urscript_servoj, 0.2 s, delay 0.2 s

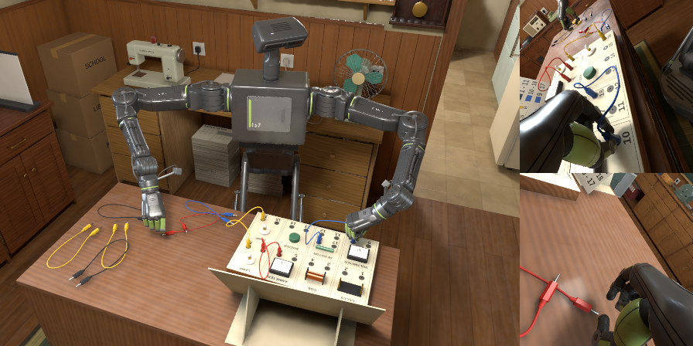R joints 97 80 -122 111 69 -30 19, 437 -348 816, 0 0 -100, 92 38 0, 12, tips 17 27 106, 17 66 108, 7 43 74, -10 40 66, -21 39 60. L joints 90 64 -111 84 134 -63 -87, 442 313 837, -2 -2 -100, 1 100 -2, 0, tips 13 -37 124, 18 -57 125, 7 -45 63, -10 -43 56, -22 -42 51. Torso joints 377. Base. Camera 1494 65 1827, -81 -6 -58, -8 100 1
servoj([1.6856, 1.3949, -2.1238, 1.9433, 1.2046, -0.5314, 0.3337]) # right
rq_move(222) # right
set_thumb([0.017, 0.027, 0.106]) # right
set_index([0.017, 0.066, 0.108]) # right
set_middle([0.007, 0.043, 0.074]) # right
set_ring([-0.010, 0.040, 0.066]) # right
set_little([-0.021, 0.039, 0.060]) # right
servoj([1.5774, 1.1187, -1.9305, 1.4715, 2.3316, -1.1015, -1.5247]) # left
rq_move(255) # left
set_thumb([0.013, -0.037, 0.124]) # left
set_index([0.018, -0.057, 0.125]) # left
set_middle([0.007, -0.045, 0.063]) # left
set_ring([-0.010, -0.043, 0.056]) # left
set_little([-0.022, -0.042, 0.051]) # left
set_torso([0.377])
set_base([0.000, 0.000, 0.0000])

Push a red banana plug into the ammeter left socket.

servoj([1.6557, 1.3699, -2.1290, 1.9393, 1.1602, -0.5018, 0.3584]) # right
set_middle([0.007, 0.044, 0.073]) # right
set_ring([-0.010, 0.040, 0.065]) # right
servoj([1.5642, 1.1146, -1.9317, 1.4645, 2.3286, -1.0962, -1.5315]) # left
set_thumb([0.019, -0.059, 0.115]) # left
set_index([0.020, -0.033, 0.115]) # left
set_ring([-0.010, -0.044, 0.055]) # left
set_little([-0.021, -0.042, 0.051]) # left
set_base([0.000, 0.000, -0.0003])
